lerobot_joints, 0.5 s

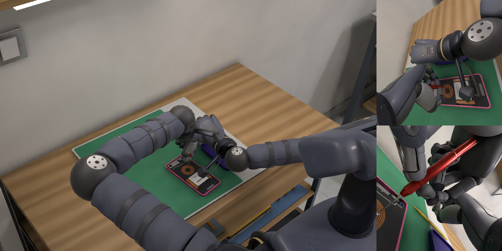R joints 68 18 -91 89 -21 -64 82, 688 13 835, 77 -5 -64, 62 31 72, 0, tips 35 65 102, 21 42 64, 5 40 64, -10 38 59, -22 38 55. L joints 102 34 -106 97 85 -55 22, 562 90 845, -9 17 -98, -72 67 18, 0, tips 18 -36 107, 19 -57 108, 6 -45 63, -11 -43 56, -22 -42 51. Torso joints 560. Base. Camera -283 470 1796, 69 -31 -66, -39 -92 2
{"right_j1.pos": 67.8, "right_j2.pos": 18.3, "right_j3.pos": -91.1, "right_j4.pos": 88.8, "right_j5.pos": -20.6, "right_j6.pos": -63.5, "right_j7.pos": 81.8, "right_grip.pos": 0, "right_thumb_x.pos": 34.8, "right_thumb_y.pos": 65.1, "right_thumb_z.pos": 101.9, "right_index_x.pos": 20.7, "right_index_y.pos": 41.7, "right_index_z.pos": 63.9, "right_middle_x.pos": 5.4, "right_middle_y.pos": 40.0, "right_middle_z.pos": 64.2, "right_ring_x.pos": -9.9, "right_ring_y.pos": 38.0, "right_ring_z.pos": 59.0, "right_little_x.pos": -22.1, "right_little_y.pos": 37.8, "right_little_z.pos": 54.8, "left_j1.pos": 101.6, "left_j2.pos": 34.1, "left_j3.pos": -106.4, "left_j4.pos": 97.4, "left_j5.pos": 84.9, "left_j6.pos": -55.4, "left_j7.pos": 22.1, "left_grip.pos": 0, "left_thumb_x.pos": 18.0, "left_thumb_y.pos": -36.4, "left_thumb_z.pos": 106.6, "left_index_x.pos": 18.8, "left_index_y.pos": -56.9, "left_index_z.pos": 107.7, "left_middle_x.pos": 6.1, "left_middle_y.pos": -45.3, "left_middle_z.pos": 62.8, "left_ring_x.pos": -10.5, "left_ring_y.pos": -43.0, "left_ring_z.pos": 55.8, "left_little_x.pos": -21.8, "left_little_y.pos": -41.7, "left_little_z.pos": 51.0, "t1.pos": 560.3, "forward.pos": 0.0, "left.pos": 0.0, "turn_left.pos": 0.0}

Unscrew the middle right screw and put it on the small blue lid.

{"right_j1.pos": 67.9, "right_j2.pos": 18.3, "right_j3.pos": -91.0, "right_j4.pos": 88.9, "right_j5.pos": -20.4, "right_j6.pos": -63.5, "right_j7.pos": 81.7, "right_grip.pos": 0, "right_thumb_x.pos": 34.3, "right_thumb_y.pos": 65.5, "right_thumb_z.pos": 101.7, "right_index_x.pos": 20.6, "right_index_y.pos": 41.7, "right_index_z.pos": 64.5, "right_middle_x.pos": 5.4, "right_middle_y.pos": 39.7, "right_middle_z.pos": 64.3, "right_ring_x.pos": -9.9, "right_ring_y.pos": 38.0, "right_ring_z.pos": 58.9, "right_little_x.pos": -21.8, "right_little_y.pos": 37.4, "right_little_z.pos": 55.0, "left_j1.pos": 104.0, "left_j2.pos": 32.0, "left_j3.pos": -109.3, "left_j4.pos": 99.4, "left_j5.pos": 78.3, "left_j6.pos": -59.4, "left_j7.pos": 44.9, "left_grip.pos": 0, "left_thumb_x.pos": 18.3, "left_thumb_y.pos": -43.8, "left_thumb_z.pos": 102.7, "left_index_x.pos": 19.8, "left_index_y.pos": -51.5, "left_index_z.pos": 104.8, "left_middle_x.pos": 6.2, "left_middle_y.pos": -45.1, "left_middle_z.pos": 62.8, "left_ring_x.pos": -10.8, "left_ring_y.pos": -43.2, "left_ring_z.pos": 55.4, "left_little_x.pos": -21.3, "left_little_y.pos": -41.7, "left_little_z.pos": 51.0, "t1.pos": 558.7, "forward.pos": 0.0, "left.pos": 0.0, "turn_left.pos": 0.0}
